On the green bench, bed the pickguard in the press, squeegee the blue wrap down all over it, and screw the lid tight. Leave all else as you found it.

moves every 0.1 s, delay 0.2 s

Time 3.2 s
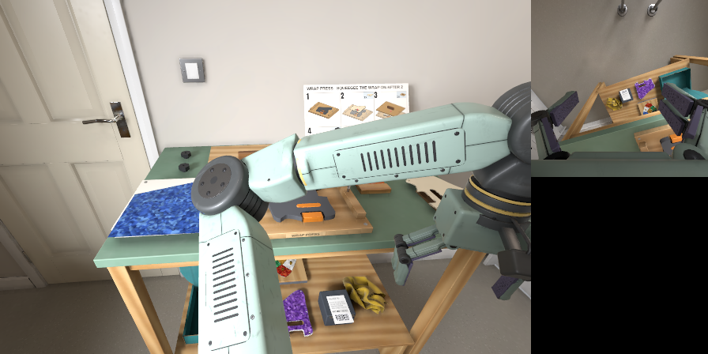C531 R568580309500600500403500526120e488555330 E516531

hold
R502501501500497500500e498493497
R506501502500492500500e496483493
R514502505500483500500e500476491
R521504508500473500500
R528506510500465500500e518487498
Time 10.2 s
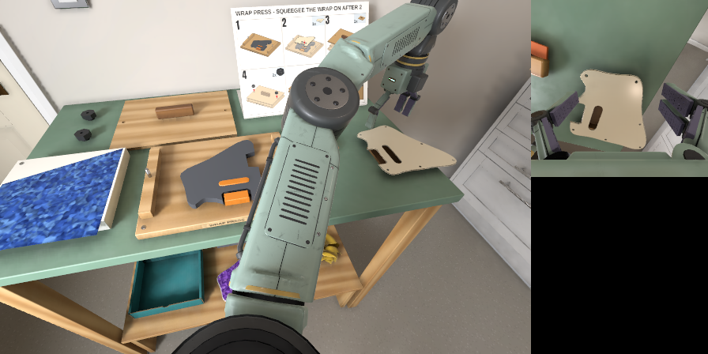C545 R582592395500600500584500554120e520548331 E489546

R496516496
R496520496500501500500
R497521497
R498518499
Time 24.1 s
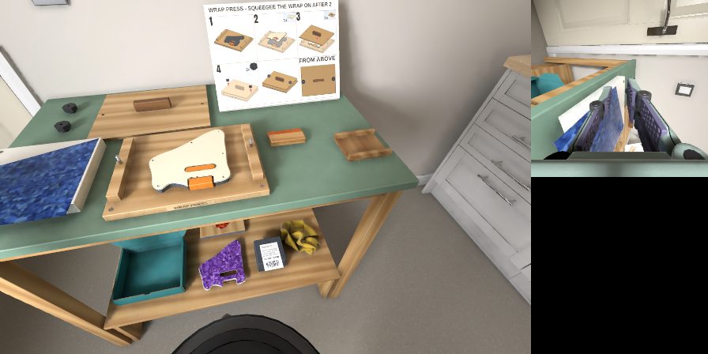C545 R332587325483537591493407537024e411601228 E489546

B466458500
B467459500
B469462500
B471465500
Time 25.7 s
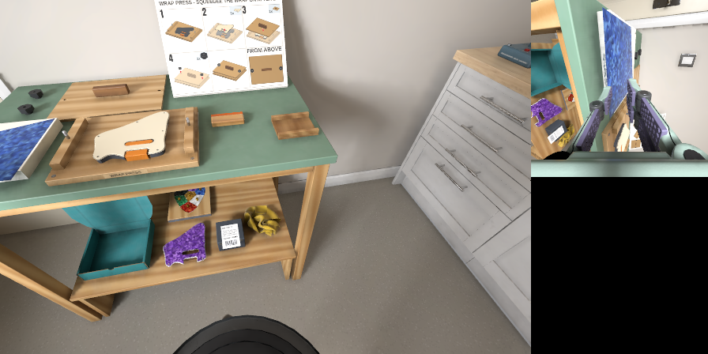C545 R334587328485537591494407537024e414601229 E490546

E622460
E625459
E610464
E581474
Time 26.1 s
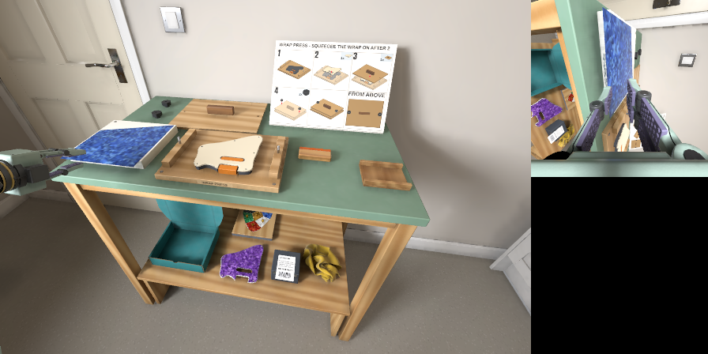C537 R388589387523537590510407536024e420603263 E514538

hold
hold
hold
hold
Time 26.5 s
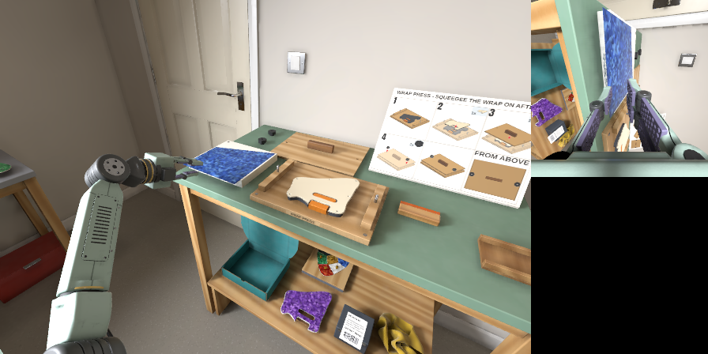C531 R447592415552537577521407531024e436606288 E533532

hold
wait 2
R501504501
R502509502
R505518505
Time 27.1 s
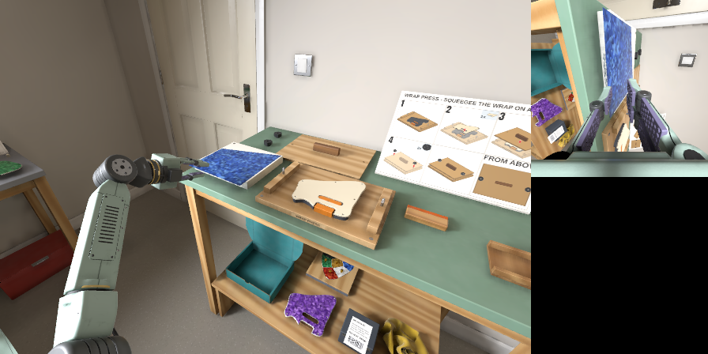C530 R449592415553537576521407531024e437606288 E534531

R507523507
R508523510
R509517511
R510510513
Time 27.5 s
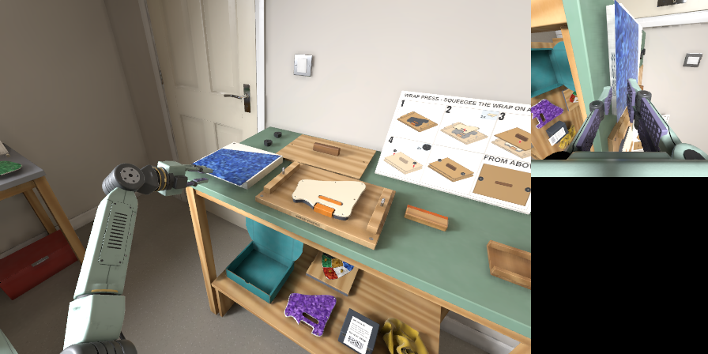C530 R451600418553537576521407531024e438609289 E534531

R510504514
R510501514
R509500512
R506500509
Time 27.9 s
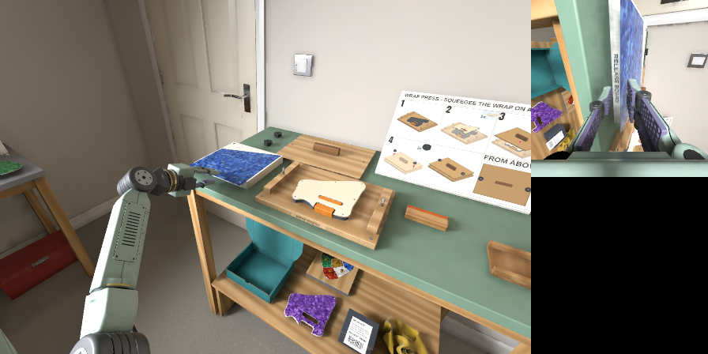C530 R455603423553537576521407531024e441610293 E534531

R503500505
R501500502
R501499501
R501500500500500500476
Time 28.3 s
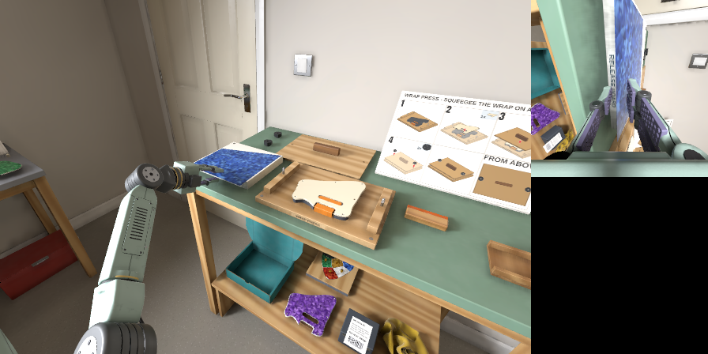C530 R457603427553537576521407531024e443609296 E534531

R500500500
hold
hold
hold
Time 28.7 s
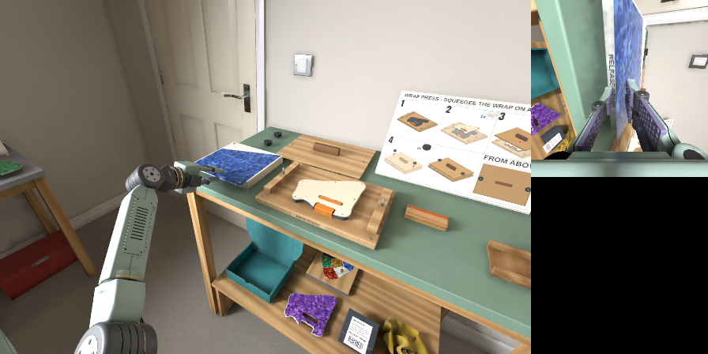C530 R458603427553537576521407531016e443609296 E534531

hold
hold
hold
hold
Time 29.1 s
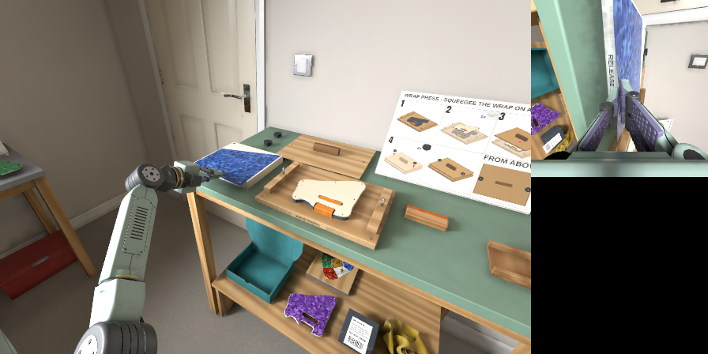C530 R458603427553537576521407531002e443609296 E534531

hold
hold
hold
R500498500
R501495500
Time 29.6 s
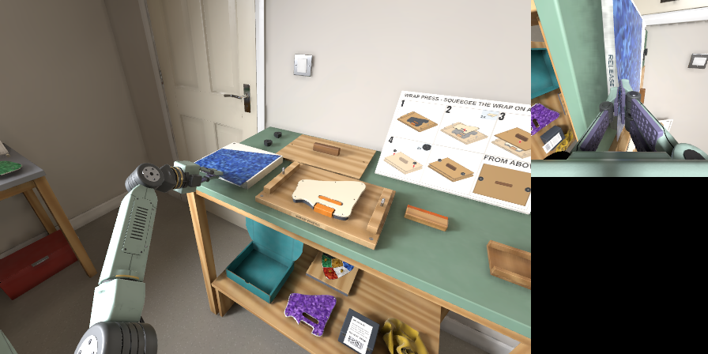C530 R458603427553537576521407530001e443609296 E534531

R501489501
R501483501
R502475502
R503469502
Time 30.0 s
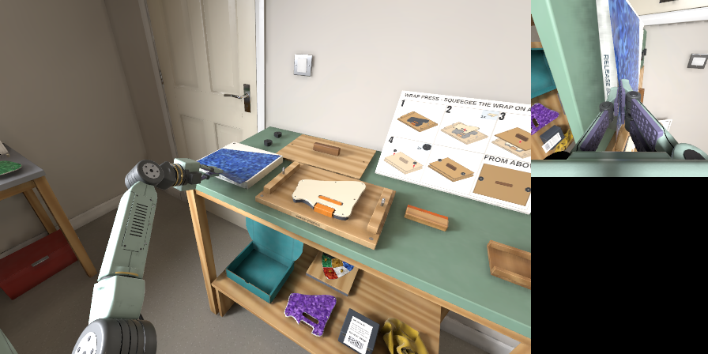C531 R458600427553538576522407531001e443607296 E534531

R505462502
R506458503
R508456504
R511456504
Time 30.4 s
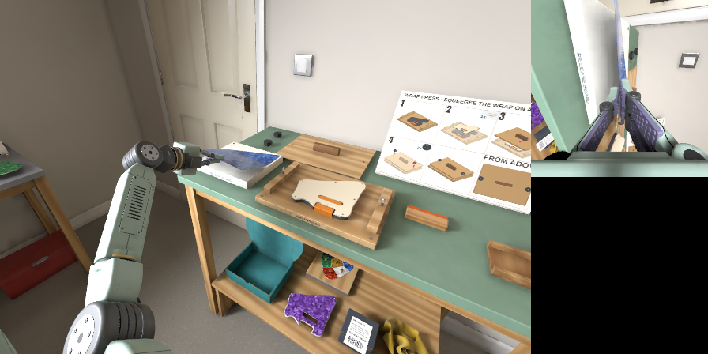C530 R460585429553538576522407531001e443597300 E534531

R514455503
R517455502
R521454500
R524455500500500499500
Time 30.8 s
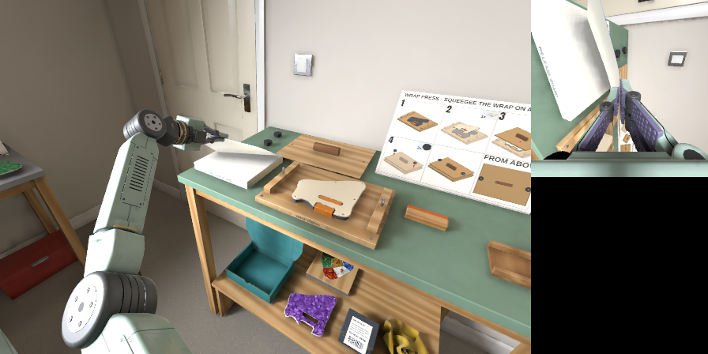C531 R465570431552538576522408531001e444588303 E534531

R527464499
R531470496
R537477492
R541483488
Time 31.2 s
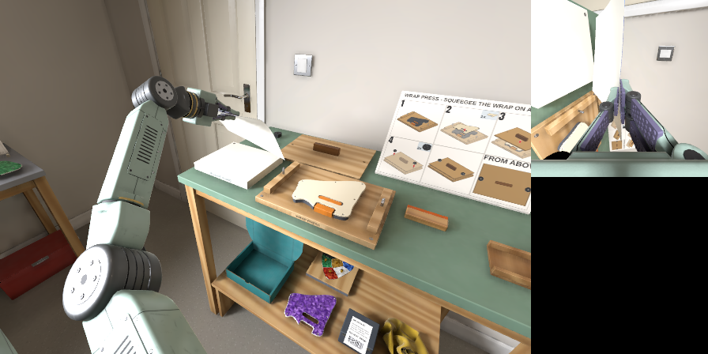C530 R475553431552538576521408531001e447577307 E534531

R545491485501499500500
R547495482e496504497
R549498480
R548498480
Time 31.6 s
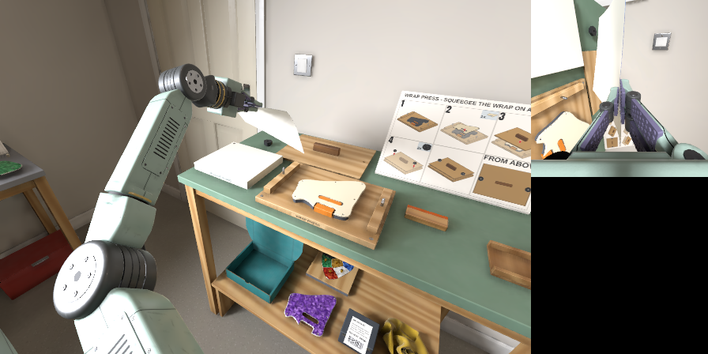C530 R494546425551537577521407531001e446574306 E534531

R549498481
R550497480
R549498481499500500500
R548497481
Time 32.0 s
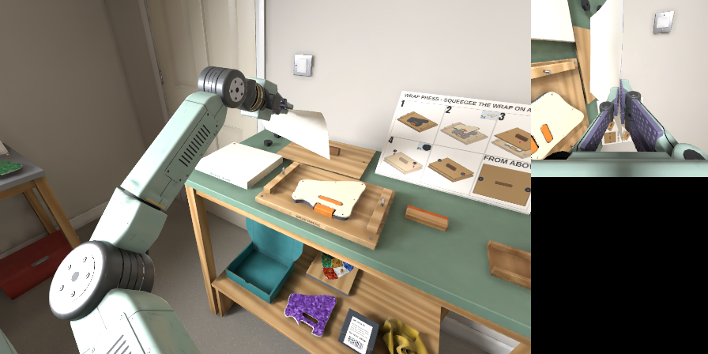C530 R517545416551537577521407531001e446573305 E534531

R546498481
R542498481
R536499482
R529500485
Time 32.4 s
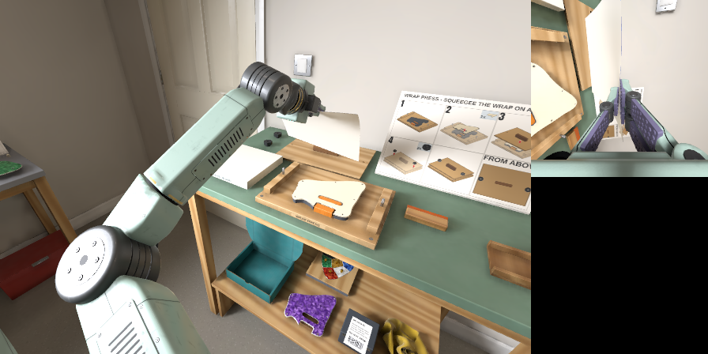C530 R535544409551538577521407532001e449569307 E534531

R523500488
R516499490
R510499493
R506499496
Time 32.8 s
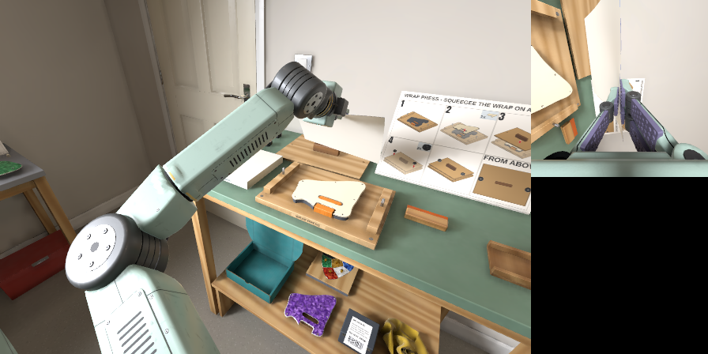C530 R547544403551538577521407532001e452566309 E534531

hold
hold
R500500500
hold
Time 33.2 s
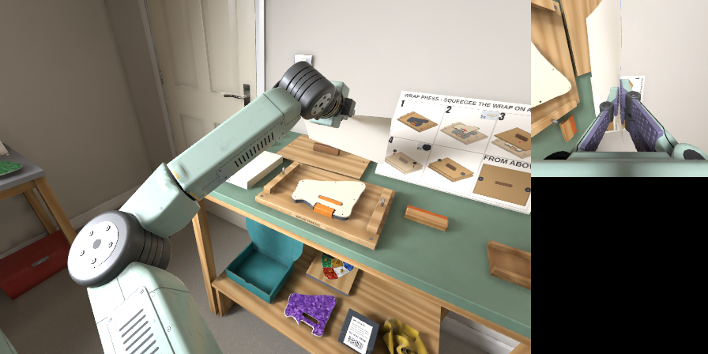C530 R549544402551538577521407532001e452565310 E534531

hold
hold
hold
R500500499
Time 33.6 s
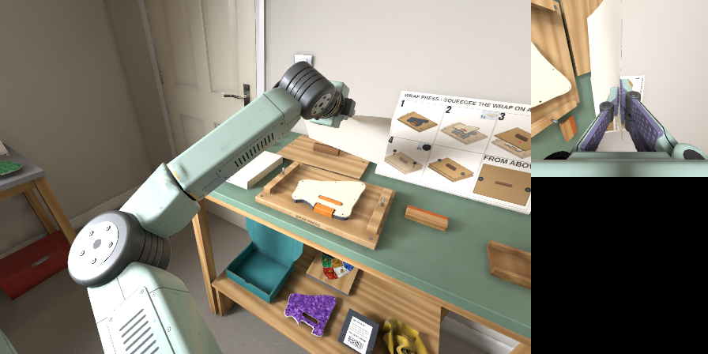C530 R549544402551538577521407532001e452565310 E534531

hold
hold
hold
hold
hold
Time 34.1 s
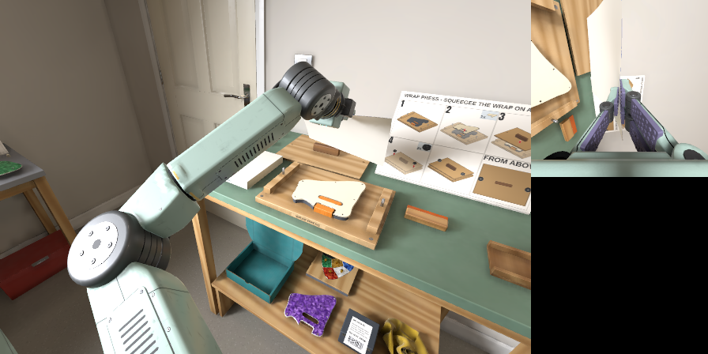C530 R549544402551538577521407532001e452565310 E534531

R499504499
R498509497
R496516494501499500500
R495522492
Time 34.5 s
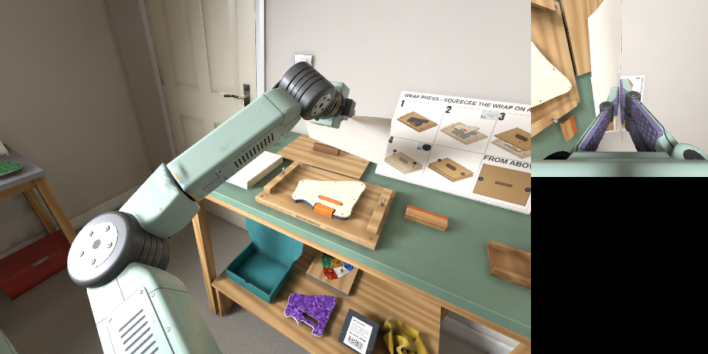C530 R549545402551538577521407532001e452566309 E534531

R493526489
R492528487
R491527486e484518486
R490527486e484518485
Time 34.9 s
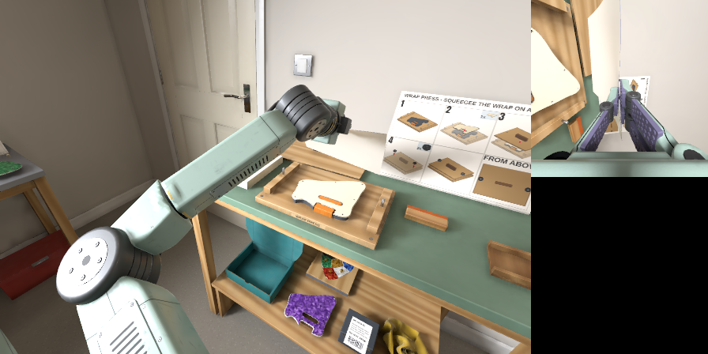C530 R546553398550537578521407531001e448572306 E534531

R490526486e487517486
R490525485e487517485
R491525486
R491523486
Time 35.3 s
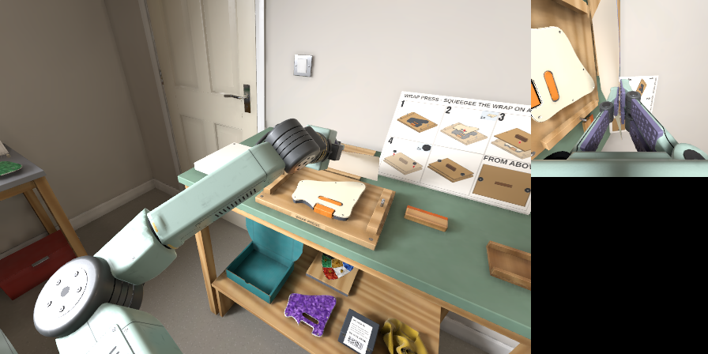C530 R542566391551537578521407531001e440581299 E534531

R492525488
R492525489
R493525489e493517486
R493524490e492516485
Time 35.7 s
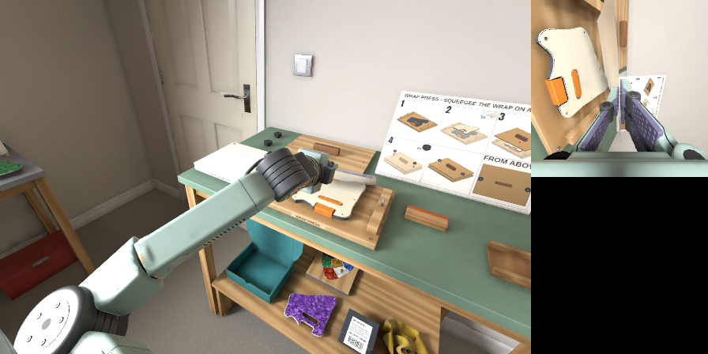C530 R538575386550537578521407531001e437588294 E534531

R495524492e494517487
R496525494e497519489
R496524495e497517489
R497522496e499516491
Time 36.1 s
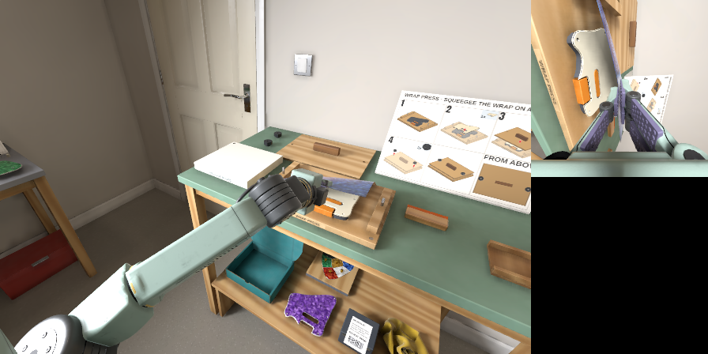C530 R536587381551537578521407531001e434597287 E534531

R497520498e499514492
R499517498
R499512499
R499507500
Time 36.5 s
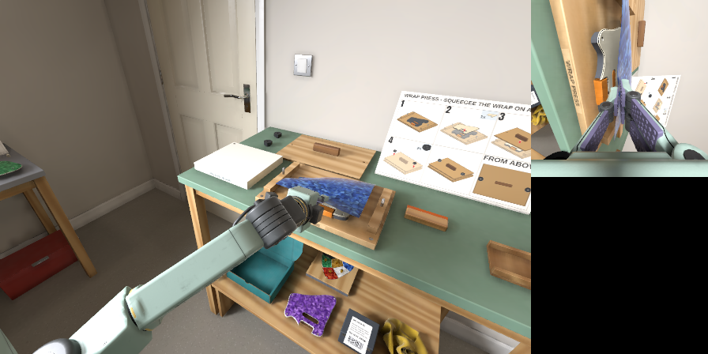C530 R534596380551537578521407531001e433604283 E534531

hold
R500501500
hold
hold
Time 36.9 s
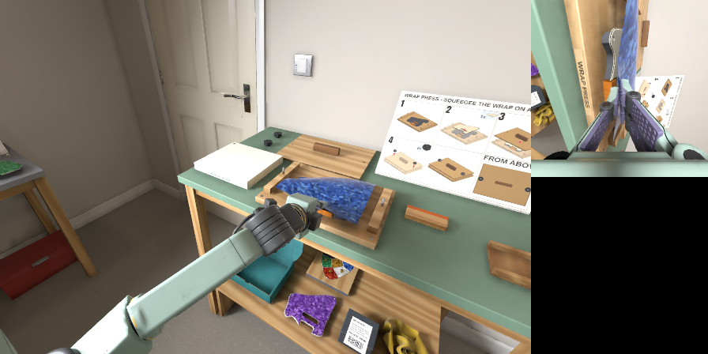C530 R534598379551537578521407531001e433605283 E534531

hold
R500500500500500499515
hold
R500500501500500500500
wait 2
